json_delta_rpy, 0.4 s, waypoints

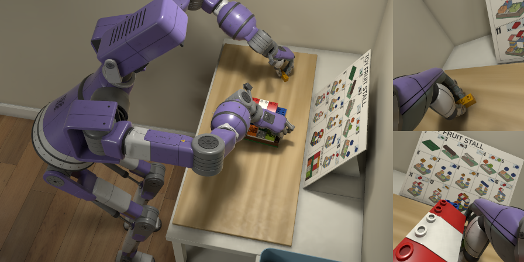R 598 61 53, 17 22 -96, 96 -26 10, 26, tips 16 18 106, 16 76 107, 6 44 74, -10 40 66. L 618 363 34, 0 0 -100, -83 -55 0, 10, tips 16 -34 124, 25 -58 126, 6 -60 125, -10 -43 55. Base. Camera 507 -1076 1498, -10 61 -79, 99 10 -5

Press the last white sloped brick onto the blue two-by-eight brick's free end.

{"right": {"position": {"x": 0.2, "y": -2.0, "z": -4.0}, "rotation": {"roll": -2.1, "pitch": 0.6, "yaw": 0.0}, "thumb": {"thumb_x": 0.1, "thumb_y": 0.1, "thumb_z": 0.6}, "middle": {"middle_x": 0.1, "middle_y": 0.1, "middle_z": -0.7}, "ring": {"ring_x": 0.0, "ring_y": -0.8, "ring_z": -0.5}}, "left": {"position": {"x": 0.3, "y": 0.2, "z": -0.2}, "grip": 0.00, "thumb": {"thumb_x": 5.4, "thumb_y": -28.1, "thumb_z": -12.1}, "index": {"index_x": -4.3, "index_y": 17.0, "index_z": -7.0}, "middle": {"middle_x": -0.7, "middle_y": 10.5, "middle_z": -4.8}, "ring": {"ring_x": 0.0, "ring_y": 0.8, "ring_z": 0.5}}, "base": {"forward": -0.3, "left": 0.0, "turn_left": 0.0}}
